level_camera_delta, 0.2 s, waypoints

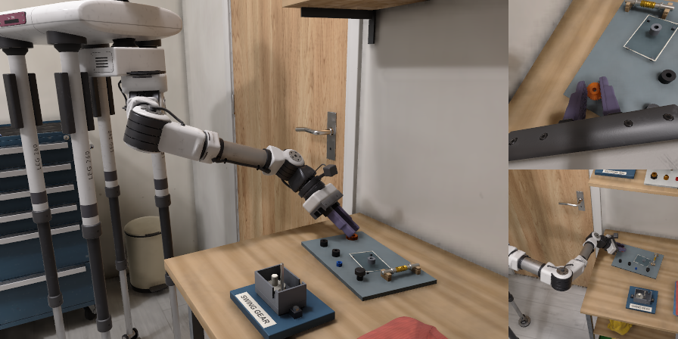R 226 395 921, 65 64 -41, -53 -1 -85, 21. Base. Camera 428, -1 25 97, 100 3 0

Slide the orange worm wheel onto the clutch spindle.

R500500500501500501487 B500500500
